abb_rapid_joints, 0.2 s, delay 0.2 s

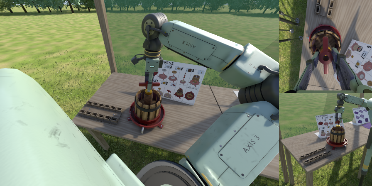R joints 24 115 -67 108 -59 102 -36, 549 249 1050, 0 1 -100, 79 61 1, 36. Torso joints 618. Base. Camera 220 51 1351, 56 45 -69, 62 -78 0
MoveAbsJ [24.0,114.9,-66.7,107.5,-58.7,102.1,-35.6], vmax, fine, tool0;
g_MoveTo 35.8;
Set_torso [617.9];
Set_base [0.0,0.0,0.0];

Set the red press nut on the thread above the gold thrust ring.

MoveAbsJ [25.1,115.6,-68.3,108.8,-58.6,99.5,-27.8], vmax, fine, tool0;
g_MoveTo 29.7;
